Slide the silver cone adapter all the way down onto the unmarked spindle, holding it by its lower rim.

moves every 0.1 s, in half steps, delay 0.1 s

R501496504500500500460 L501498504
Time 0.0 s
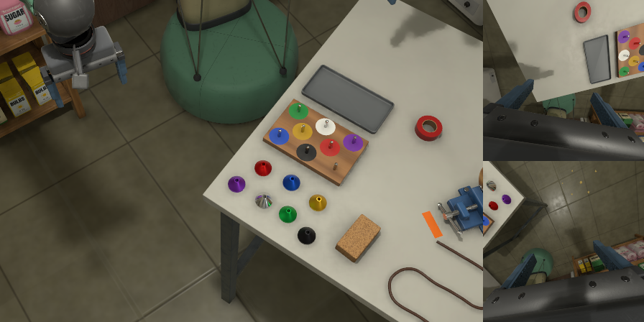C561 R437733413500600500410500456110e359678513 L597740484500600500410500456110e676702582

R507498502500500500460
R516502498497500500460
R535508494496500498460 L501498502
R556514489495500496480
R579522482492500496500
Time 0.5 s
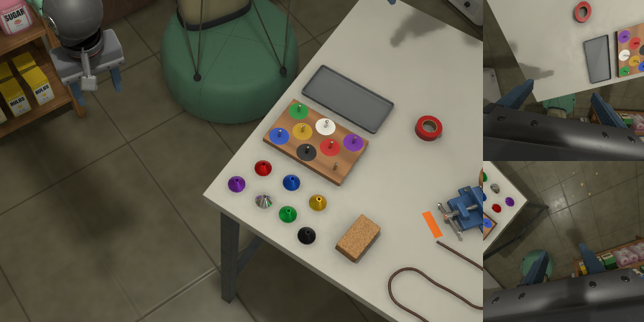C561 R444736411501600498410500456058e362676511 L596740484500600500410500456110e676702582

R597528476486500495500
R604534473484500492500
R609536472483500490500
R606538472480500490500
R607540474480500490500
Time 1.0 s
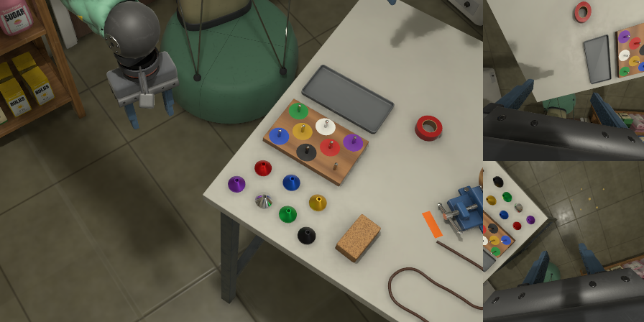C561 R470745403507599485410500456058e376671501 L597740484500600500410500456110e676702581

R607544474479500488500
R606544472479500488500
R602548473477500489500
R600552474477500489500
R599560477480500490500
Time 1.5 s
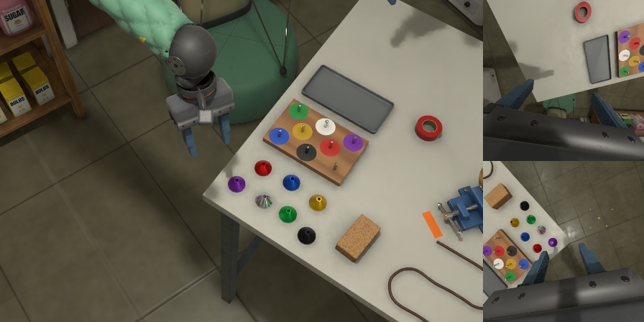C561 R496758396515594468410499456058e393668490 L597740484500600500410500456110e676702581

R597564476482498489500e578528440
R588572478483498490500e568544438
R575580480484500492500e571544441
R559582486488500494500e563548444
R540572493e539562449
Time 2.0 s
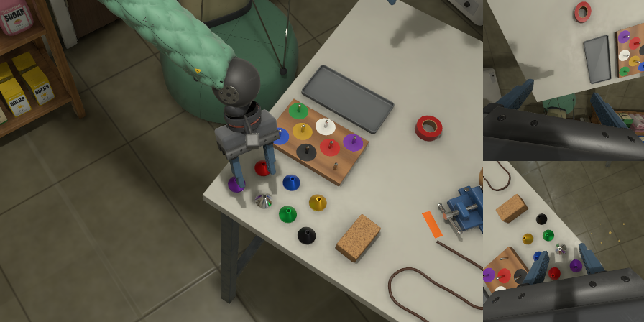C561 R517778390521587457410500456058e409675478 L597740484500600500410500456110e676702581

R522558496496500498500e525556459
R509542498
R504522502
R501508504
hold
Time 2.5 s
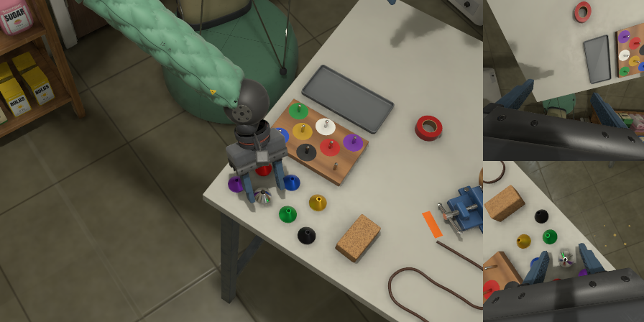C561 R520788389522587455410500456058e411681474 L596740484500600500410500456110e676701581

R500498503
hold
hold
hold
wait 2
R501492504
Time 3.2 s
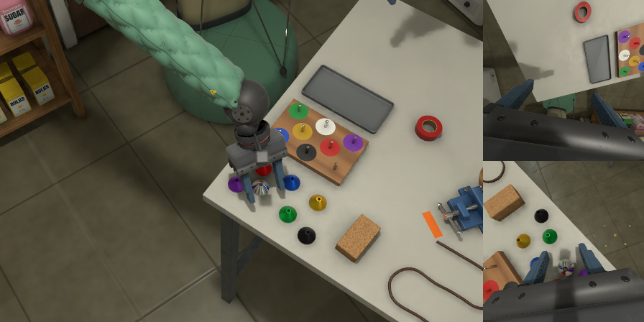C561 R520789389522587455410500456058e411682473 L597740484500600500410500456110e676702581

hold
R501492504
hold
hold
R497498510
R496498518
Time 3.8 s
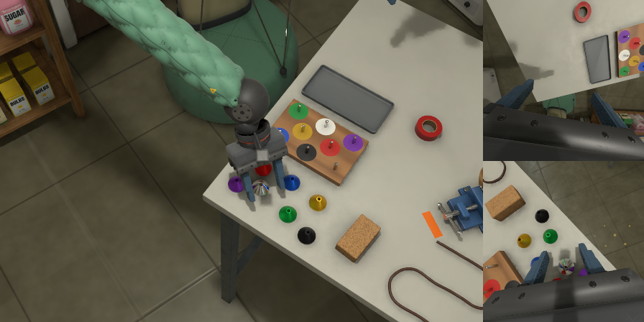C561 R520788389522587455410500456058e411681474 L597740484500600500410500456110e676702581

R492502533
R491512542
R492530530
R498542514
R501542504
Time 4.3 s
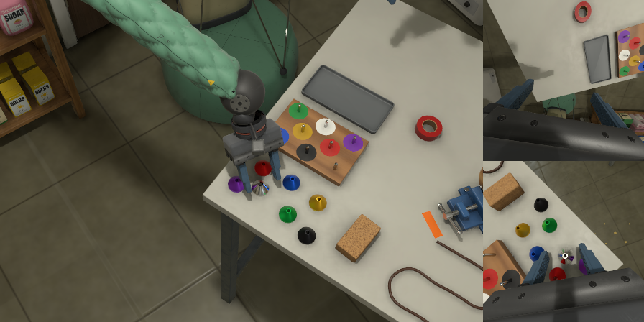C561 R518791396522586455410500455058e409681475 L596740485500600500410500456110e676702581

R501526502 L501498502
R500512503
hold
hold
hold
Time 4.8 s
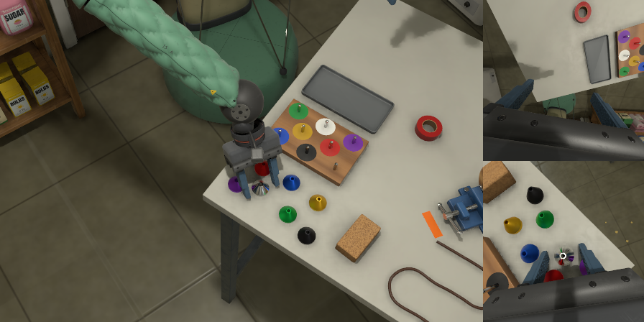C561 R518798396522587455410500456058e410683473 L596740484500600500410500456110e676701581

R501498502500500500460 L501498502
R501498502500500500460
R501498504500500500460
R501496504500500500460
R500496503500500500490
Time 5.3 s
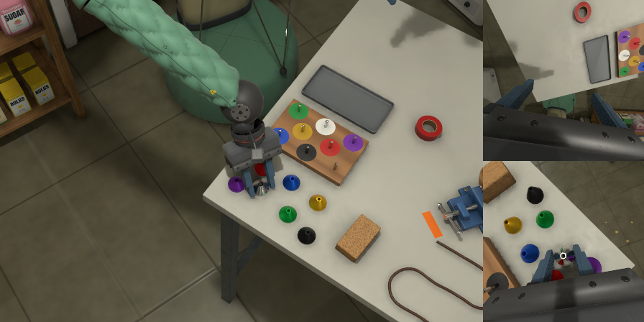C561 R518799396522587455410500456037e410684473 L597740484500600500410500456110e676702581

R500496503500500500490
R500496503500500500490
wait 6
R502490503
R502482503
R505466504
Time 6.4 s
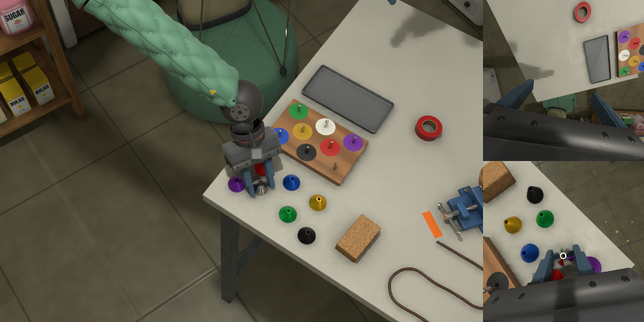C561 R518798396522587456410500456037e410683473 L597740484500600500410500456110e676702581

R511454505
R524442509
R541438515
R564438520e551482492
R584444523e552508479
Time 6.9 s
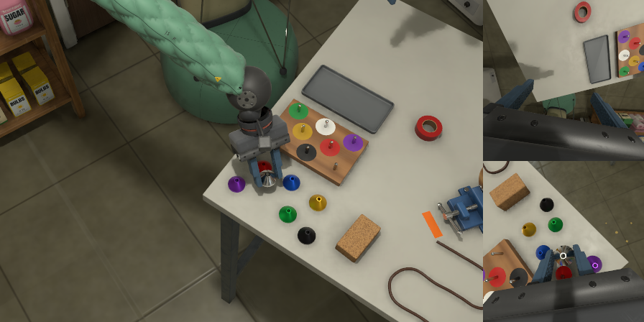C561 R523787397522587455410500456037e412678475 L596740484500600500410500456110e676702581

R593460526e564516473
R599474527e579512472
R603488529e581526465
R596502529e578536465
R577518523e575534470
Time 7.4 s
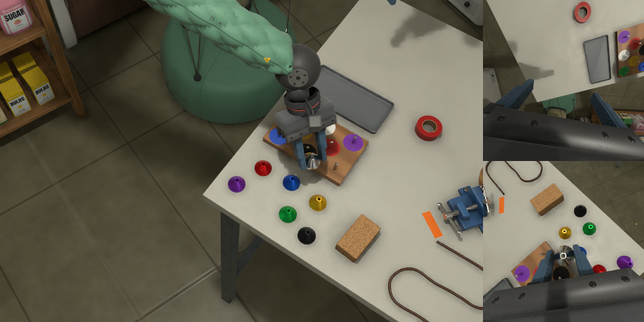C561 R549779404522587456410500456037e429680469 L597740484500600500410500456110e676701581

R552522514e555536474
R527524510e532540476
R509520506e521534482
R502510503e518524487
R500502503e515518489
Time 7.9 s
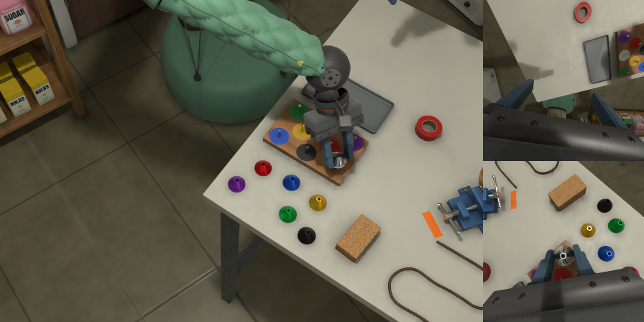C561 R559785406522587456410500456037e435685466 L597740484500600500410500456110e676702581

R498498501
R498498501
hold
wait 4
R498498501
hold
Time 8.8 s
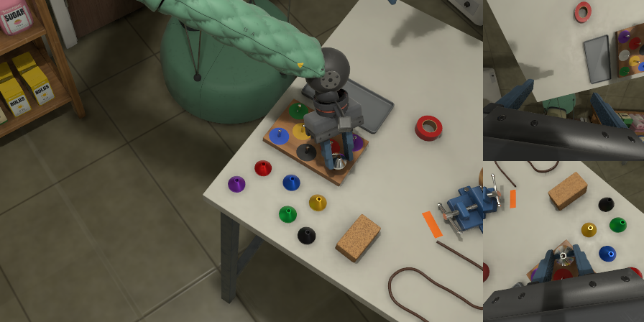C561 R559786406522587455410500456037e435685466 L597740484500600500410500456110e676701581

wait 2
R498500504
R498502504
R498506501
R498508501
R500510503
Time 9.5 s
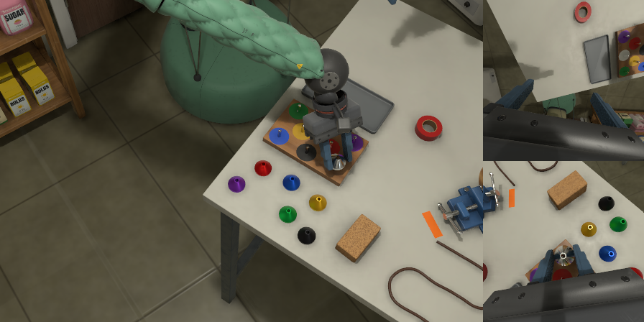C561 R558787406522587455410500456037e435686465 L597740484500600500410500456110e676701581

R500508503
R500510503498500501500
R498512501
R498514501
R498514501e512526489
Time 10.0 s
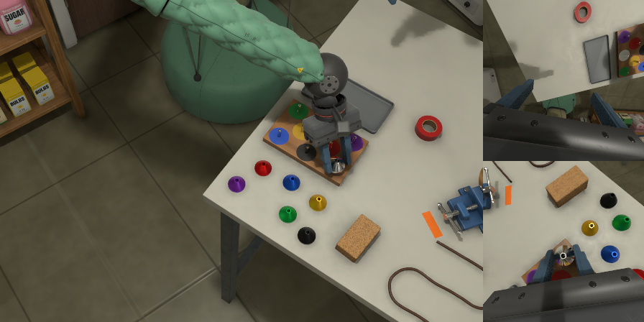C561 R559790406522586455410500456037e436687465 L597740484500600500410500456110e676701581

R498512501e511528487
R498510501
R498506501
R500506503
hold
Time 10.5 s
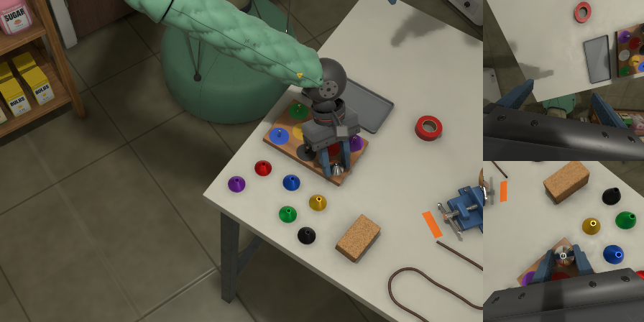C561 R558794406522587455410500456037e437690464 L597740484500600500410500456110e676701581

hold
R500500503500500500515
hold
hold
R500500503
R500494503
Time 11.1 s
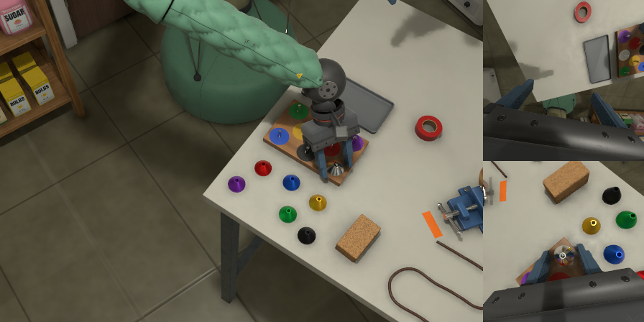C561 R558794406522586455410500456051e437690464 L597740484500600500410500456110e676701581

R500486503
R500468503
R498446504
R496424508
R493406515
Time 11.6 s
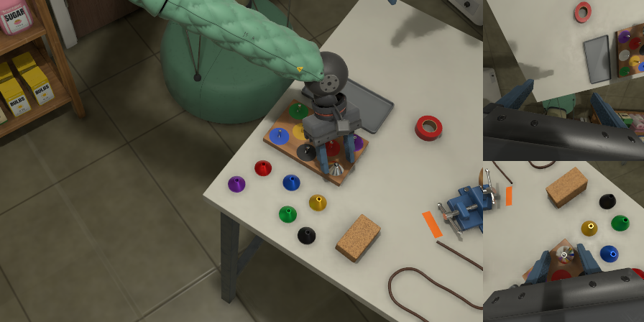C561 R558785407522586455410500456052e434685466 L597740484500600500410500456110e676701581

R489406523e483474515
R486420528
R487442527
R491466522
R493482515
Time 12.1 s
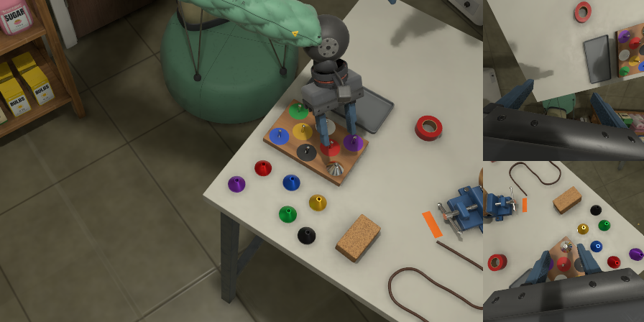C561 R556768412522586455410500456052e429678470 L597740485500600500410500456110e676701581

hold
hold
hold
hold
hold
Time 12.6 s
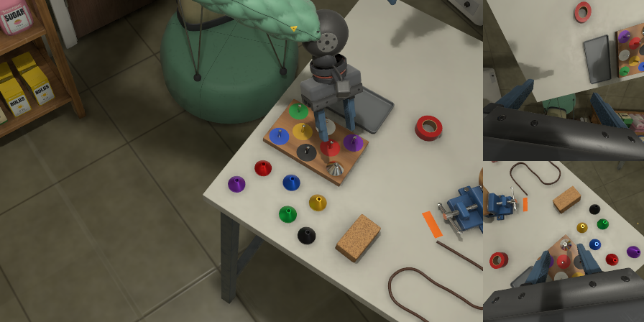C561 R555767413522586455410500456052e427677471 L597740484500600500410500456110e676701581

hold
hold
hold
hold
hold
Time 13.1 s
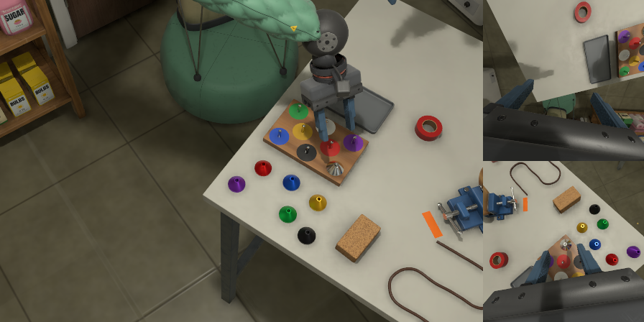C561 R555767413522586455410500456052e427677471 L597740484500600500410500456110e676701581

done
